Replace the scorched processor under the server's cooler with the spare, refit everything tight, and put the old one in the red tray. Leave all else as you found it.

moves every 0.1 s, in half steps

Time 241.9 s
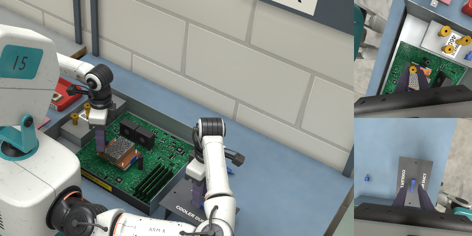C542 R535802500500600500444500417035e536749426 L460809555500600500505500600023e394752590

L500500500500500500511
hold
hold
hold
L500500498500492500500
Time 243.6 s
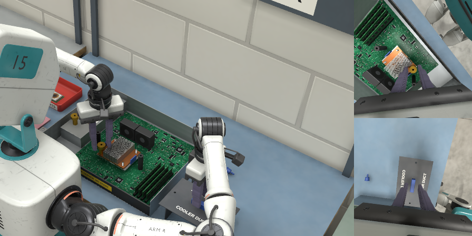C542 R535802500500600500444500417035e536748426 L460809555500600500412500453034e392741588

L500500500500398500500
L500500500500396500500
L500500498500396500500e497474489
L500500500500398500500
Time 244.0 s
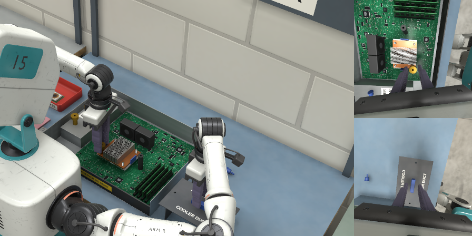C542 R535802500500600500444500417035e536749426 L460809555500600500472500404034e392737586

L500498500500398500500
L500500500500398500500
L500500500500398498500e497472487
L500500500500398500500
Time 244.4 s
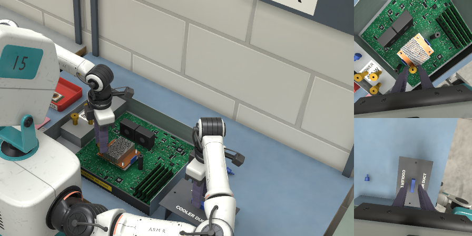C542 R535802500500600500444500417035e536749426 L460809555500600500548500412034e391731583

L500500500500398500500
L500500500500396500500
L498500500500396500500e497468481
L500500500500398500500
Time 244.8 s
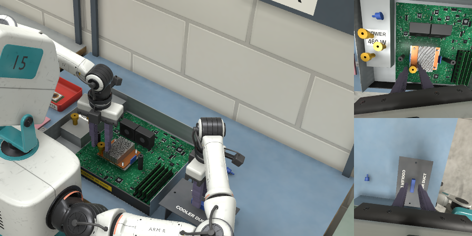C542 R535802500500600500444500417035e536749426 L460809555500600500596500473034e391725580

L500500500500398500500
L500498500500398500500
L500500500500398500500
L500500500500404500500
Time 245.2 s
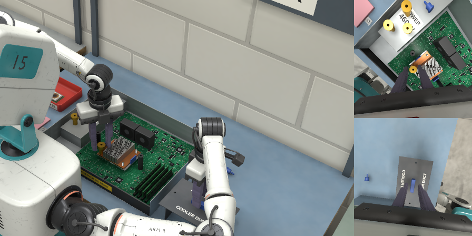C542 R535802500500600500444500417035e536749426 L460809555500600500587500549034e391719575

L500500500500442500500
L500500500500482500500
hold
L500500500500500500500
hold
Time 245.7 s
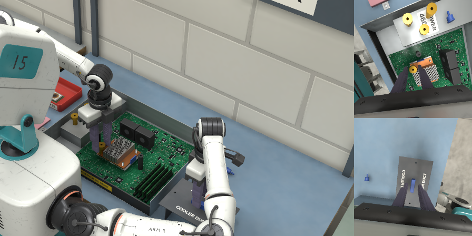C542 R535802500500600500444500417035e536749426 L460809555500600500571500570034e391717573

L500500500500500500466
hold
hold
hold
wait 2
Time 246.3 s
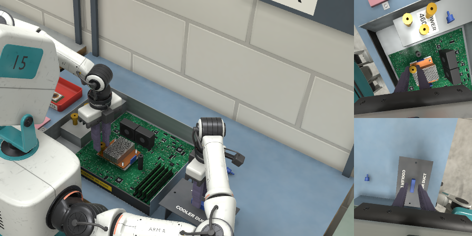C542 R535802500500600500444500417035e536749426 L460809555500600500571500570023e391717573

L500500500500508500500
L500500500500544500500
L500500500500584500500
L500500500500600500500e498526522
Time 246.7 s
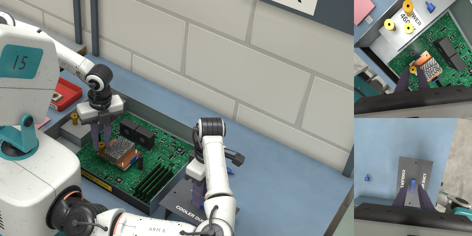C542 R535802500500600500444500417035e536749426 L460809555500600500594500534023e391720576

L500500500500602500500
L500500500500602500500
L500500500500602500500
L500500500500602500500
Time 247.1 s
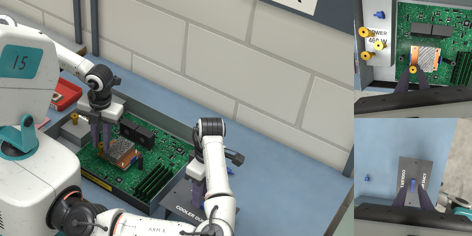C542 R535802500500600500444500417035e536749426 L460809555500600500590500457023e391726580

L500500500500604500500
L500500500500604500500e503524513
L500500500500602500500
L500500500500602500500
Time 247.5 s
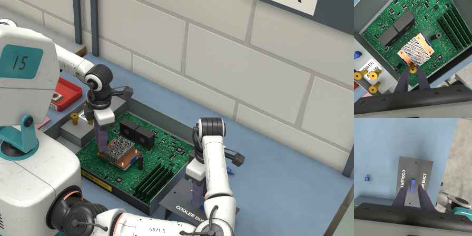C542 R535802500500600500444500417035e536749426 L460809555500600500533500406023e391732584

L500500500500604500500
L500500500500604500500
L500500498500602500500e504518507
L500500498500602500500
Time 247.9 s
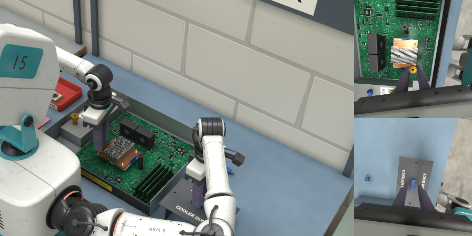C542 R535802500500600500444500417035e536749426 L460809555500600500456500410023e392738587

L500500498500604500500
L500500498500604500500
L500500498500602500500
L500500498500602500500e503514503
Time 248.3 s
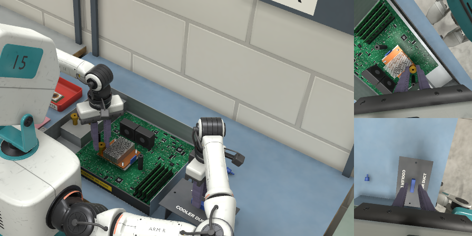C542 R535802500500600500444500417035e536749426 L460809555500600500405500469023e392743588

L500500498500604500500
L500500498500604500500
L500500498500602500500
L500500498500602500500
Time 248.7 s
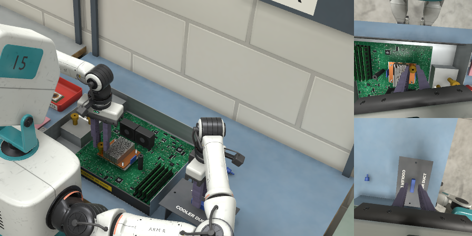C542 R535802500500600500444500417035e536749426 L460809555500600500411500545023e393747589

L500500498500604500500
L500500498500604500500e501510502
L500500498500604500500
L500500498500604500500
